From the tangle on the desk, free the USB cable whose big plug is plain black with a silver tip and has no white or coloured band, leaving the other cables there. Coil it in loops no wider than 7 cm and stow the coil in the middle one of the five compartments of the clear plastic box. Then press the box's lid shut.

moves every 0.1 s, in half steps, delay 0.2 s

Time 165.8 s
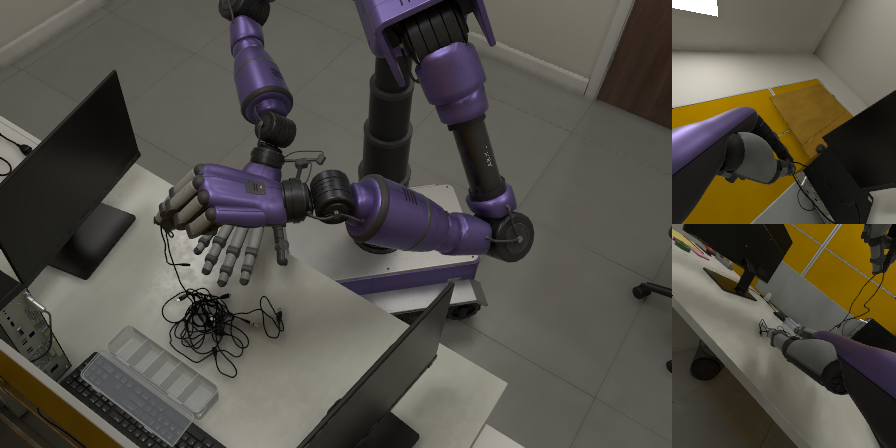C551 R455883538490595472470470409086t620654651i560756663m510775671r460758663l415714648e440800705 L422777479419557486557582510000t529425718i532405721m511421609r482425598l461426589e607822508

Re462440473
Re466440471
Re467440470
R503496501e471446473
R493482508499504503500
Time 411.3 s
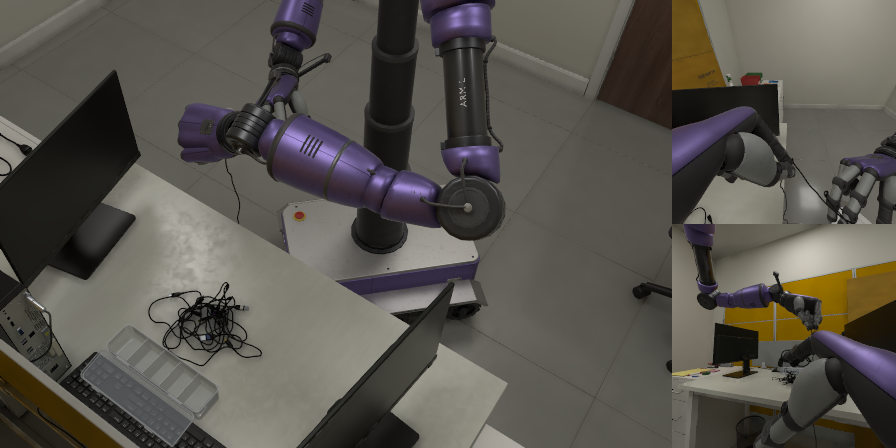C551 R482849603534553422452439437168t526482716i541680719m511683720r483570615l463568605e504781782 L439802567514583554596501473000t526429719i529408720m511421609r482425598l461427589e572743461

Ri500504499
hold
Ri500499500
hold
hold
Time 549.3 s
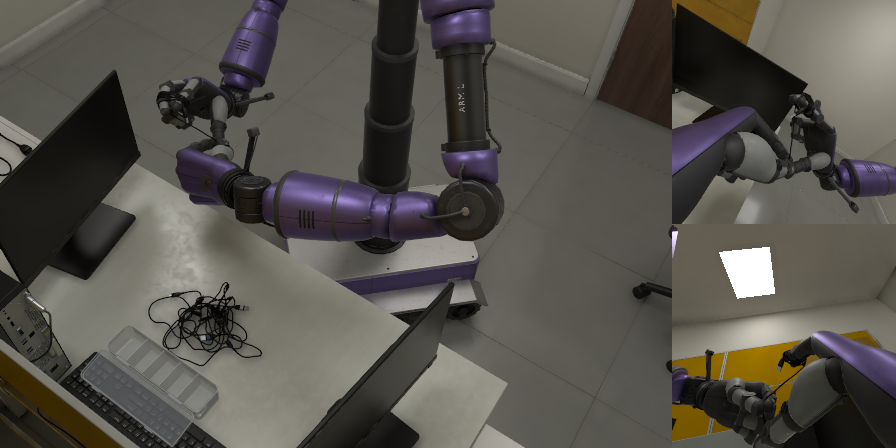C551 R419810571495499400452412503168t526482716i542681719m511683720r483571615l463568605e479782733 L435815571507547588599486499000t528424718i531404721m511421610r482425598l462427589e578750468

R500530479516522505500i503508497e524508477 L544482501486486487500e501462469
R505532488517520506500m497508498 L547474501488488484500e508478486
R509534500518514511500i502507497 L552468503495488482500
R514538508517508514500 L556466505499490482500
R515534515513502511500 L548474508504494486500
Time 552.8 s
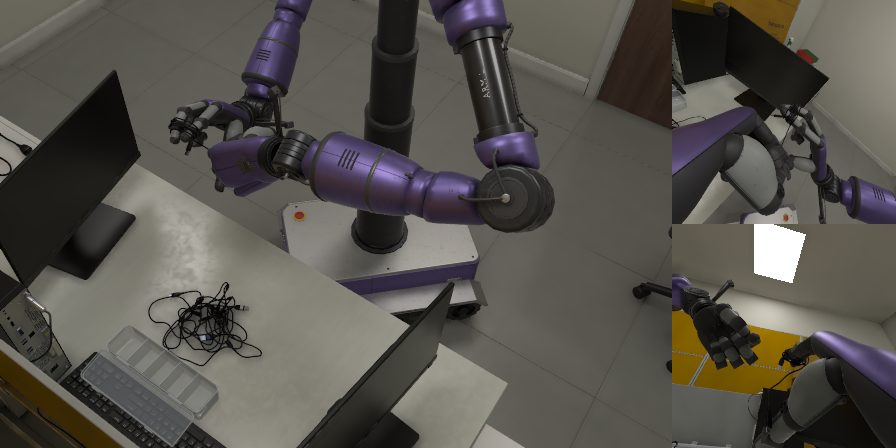C551 R422825568474515405463407495168t526481716i542686717m511684719r483571615l463568605e491786733 L449809567503550587591462518000t537423641i531416718m510423630r482430616l461432605e586731456

R508486502492502498500 L463538475512502489500
R508486502492502498500 L458538482509500488500i499500500
R507486501493502499500i502507497 L458536494507502487500
R508484498493502499500 L455528509507504487500i500499500
R508484498493504499500i501506497 L457518526505506488500
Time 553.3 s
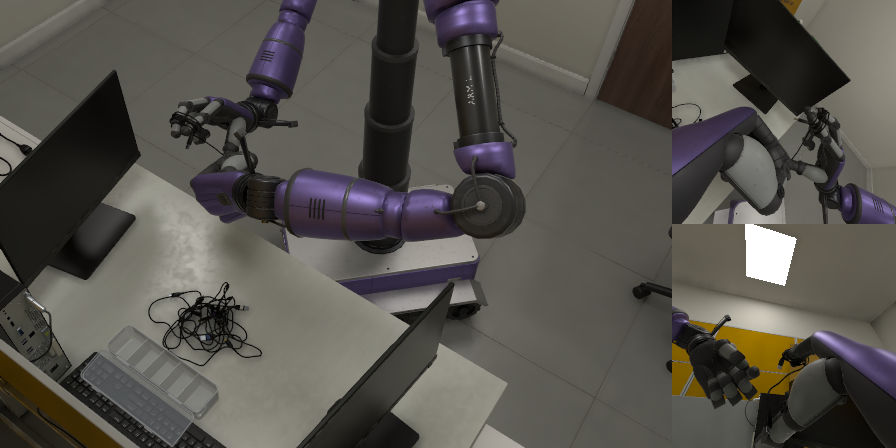C551 R423821569473510404461408502168t526481716i542686717m511683719r483571615l463568605e493787732 L438819561513534593585449507000t537423641i530418718m510423630r482430616l461432605e574744463

R506486499494506501500m499501500 L468506541504506486500
R504486500494506501500 L486498549505504488500
R504488500494508501500 L507492549508500489500i499497501
R504492500497510502500 L526490538511496491500
R503494501498510501500 L544484517515494494500
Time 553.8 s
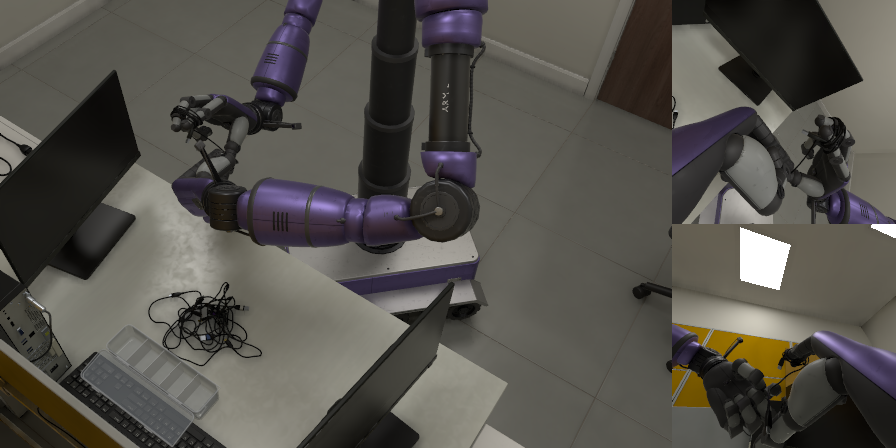C551 R424817568468505405461408509168t526481716i542685717m511683719r483571615l463568605e497788729 L432820572523522595578438496000t537424641i531419717m510423630r482430616l461432605e561754470

R502494503500510500500 L553480496518492495500
R502496503500508500500 L552476482518490495500
R502498503500508500500 L547470478516492496500
R499498503498508501500i502507497 L538462479515492498500
R501498502500506500500 L532456480513492499500
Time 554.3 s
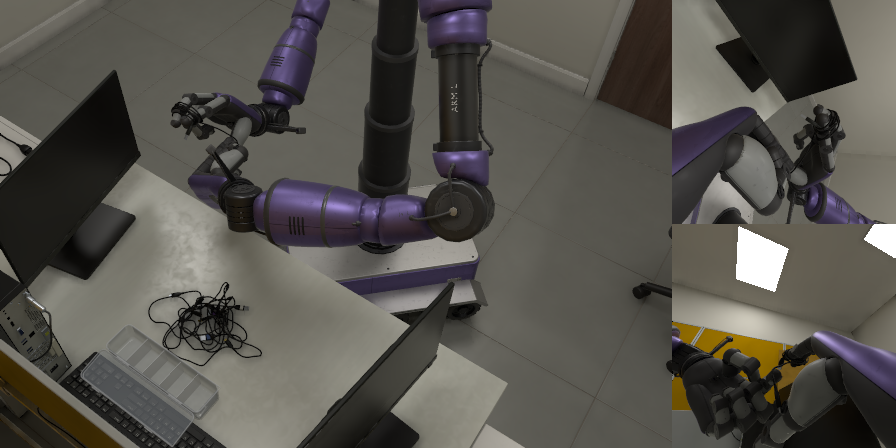C551 R423817569460504409463408512168t526481716i542685717m511683719r483571615l463568605e503789727 L443813572516508598575434493000t537423641i530418717m510423630r482430616l461432605e574752469

R503498501500504500500m500501500 L525452484512492500500e516492496
R504498503500504500500 L518450488510494501500e507494496
L510460494506496503500e499500498
L507472496506496503500
L503486498
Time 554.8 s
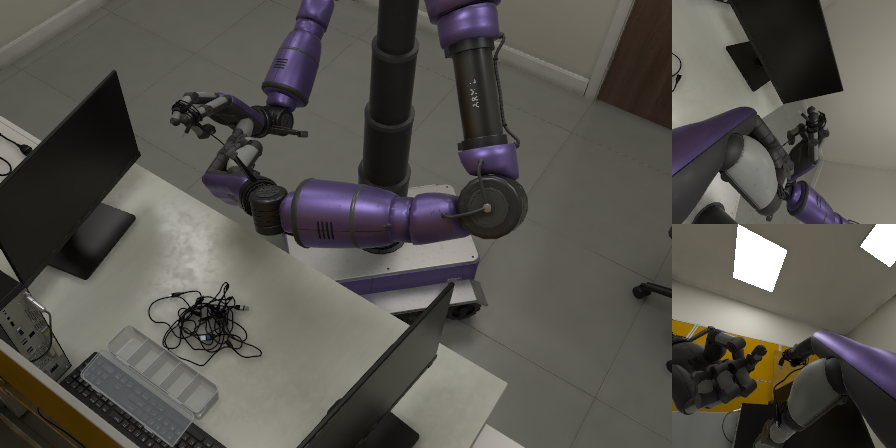C551 R423817569456503410463408515168t526481716i542686717m511684719r483571615l463568605e505790725 L447801568508502600576436495000t537423641i530418717m510423630r482430616l461432605e585745465

Ri501505497 L503494498
Rm499500500
hold
Ri501506497
Rm499500500
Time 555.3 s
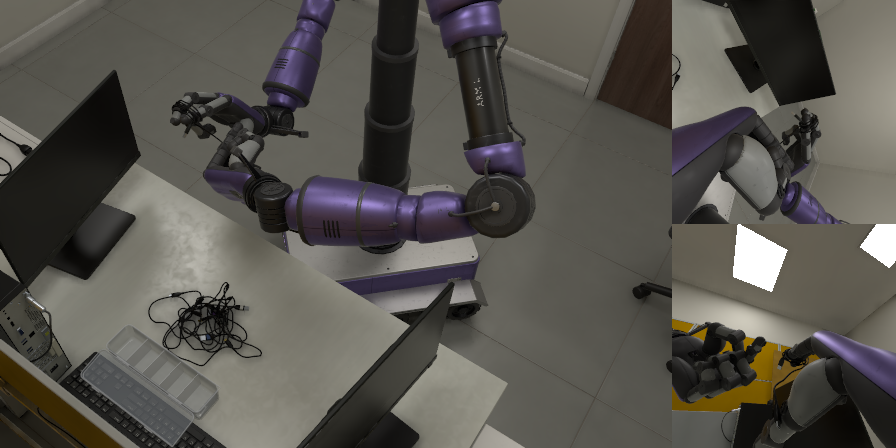C551 R423817569456504410463408514168t526481716i542685717m511683719r483571615l463568605e505790725 L447799568508499600577436494000t537423641i530418717m510423630r482430616l461432605e586745465

R503498501500498500500 L498508497496502500500
R504498503500496500500m499501500 L492518491492502498500
R504500503502492499500i501508496 L485528485489502497500
R504500503502490499500 L481532486486502499500
R504500503503488501500 L477536492483504498500
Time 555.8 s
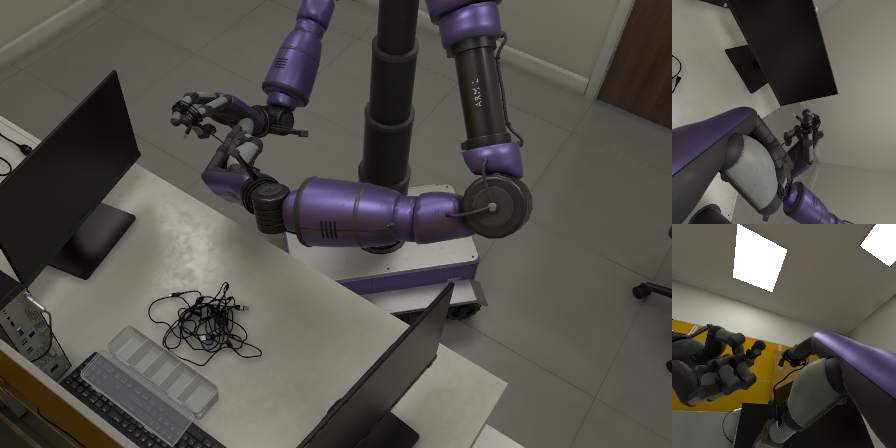C551 R423817570458504409463408514168t526481716i542685718m511683719r483571615l463568605e504790727 L446802567509503600576435495000t537423641i530418717m510423630r482430616l461432605e583745465

R505500504503488501500 L474534499482504496500
R502500503500488500500 L472532507482504496500
R504498503500490500500 L470530512482504496500
R504498503503490501500 L471526518481504495500
R504498503503490501500 L471522526483506494500
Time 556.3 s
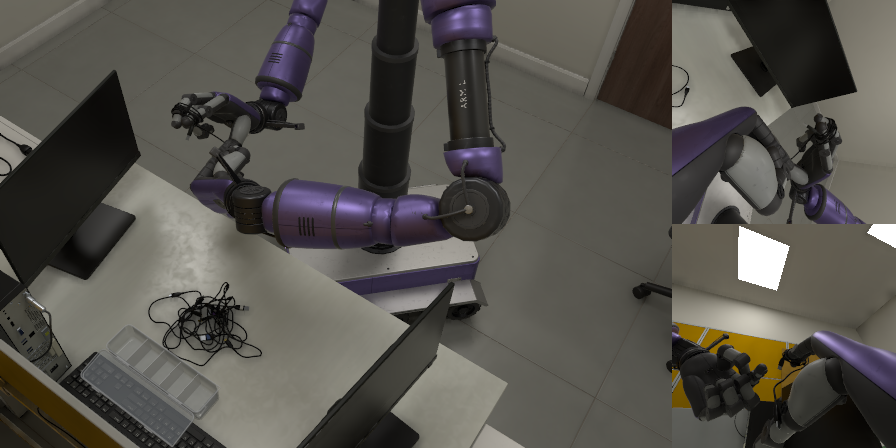C551 R424817570468506405461408508168t526481716i542685717m511683719r483571615l463568605e498789731 L438814567515516598574432500000t537423641i530418717m510423630r482430616l461432605e570747464

R504496503500492500500e459486493 L472514536483508494500
R504498500500492500500i501508496e465488490 L479510544484508493500
Re477492488 L489502545492506493500
R503496501 L503498546498504492500
R505496502500502500500m500501499 L514494538503500494500
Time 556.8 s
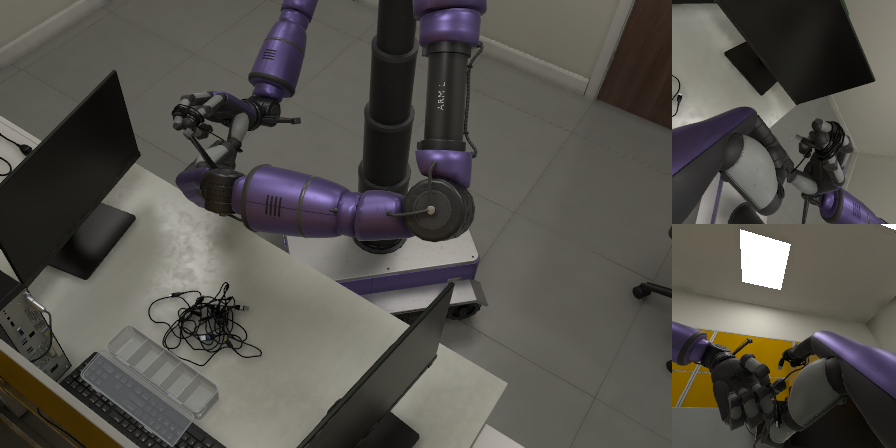C551 R425817570475507403460408504168t526481716i542686717m511683719r483571615l463568605e493787734 L432819576524524594568427502000t537423641i530418717m510423630r482430616l461432605e555751467

R503496501500504500500 L523492524509498495500
L522496511508498498500
R502496499500502500500
Rm500501500
hold
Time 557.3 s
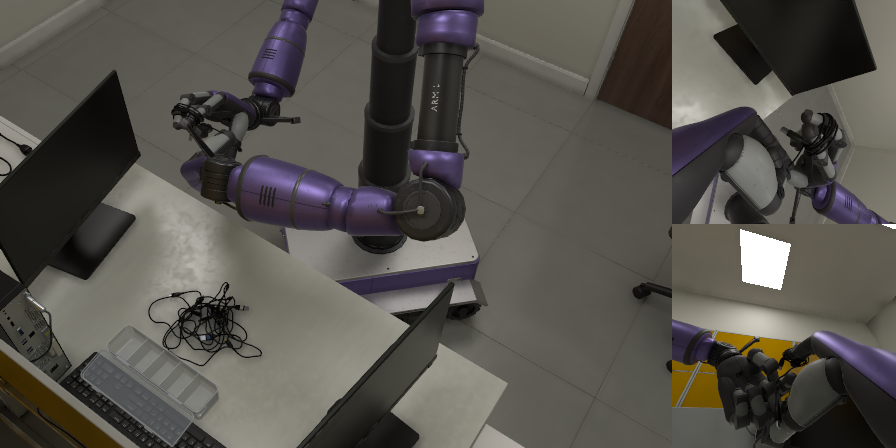C551 R425817570473507404460408504168t526481716i542686717m511683719r483571615l463568605e494788734 L435817582525519595565424498000t537423641i530418717m510423630r482430616l461432605e555752469

hold
Ri501507497 L503498501
Rm500501501
hold
hold
